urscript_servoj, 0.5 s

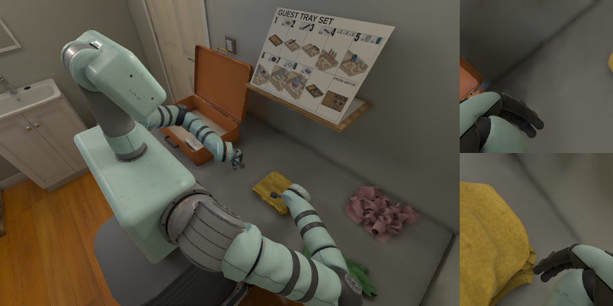R joints 32 55 -57 110 41 -66 76, 442 -210 46, 0 -1 -100, 98 19 0, 70, tips 13 -2 105, 18 80 106, 3 81 105. L joints 56 32 -79 117 74 -135 166, 382 80 99, 0 1 -100, -90 -43 0, 39, tips 12 -14 104, 18 -65 105, 3 -66 105. Torso joints 328. Base. Camera -28 -403 836, 43 55 -72, 74 -67 -7
servoj([0.5595, 0.9603, -0.9949, 1.9183, 0.7097, -1.1465, 1.3219]) # right
rq_move(33) # right
set_thumb([0.013, -0.002, 0.105]) # right
set_index([0.018, 0.080, 0.106]) # right
set_middle([0.003, 0.081, 0.105]) # right
servoj([0.9750, 0.5654, -1.3749, 2.0383, 1.2869, -2.3531, 2.8904]) # left
rq_move(131) # left
set_thumb([0.012, -0.014, 0.104]) # left
set_index([0.018, -0.065, 0.105]) # left
set_middle([0.003, -0.066, 0.105]) # left
set_torso([0.328])
set_base([0.000, 0.000, 0.0000])

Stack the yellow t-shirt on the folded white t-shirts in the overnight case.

servoj([0.7143, 1.1063, -1.0707, 1.9003, 0.9804, -0.8744, 0.8622]) # right
rq_move(66) # right
set_thumb([0.013, 0.007, 0.105]) # right
set_index([0.018, 0.075, 0.106]) # right
set_middle([0.003, 0.076, 0.105]) # right
servoj([0.8008, 0.3694, -1.1775, 1.8929, 1.3368, -2.6631, 3.0125]) # left
rq_move(118) # left
set_thumb([0.013, -0.011, 0.104]) # left
set_index([0.018, -0.068, 0.105]) # left
set_middle([0.003, -0.067, 0.105]) # left
set_base([0.000, 0.000, 0.0001])
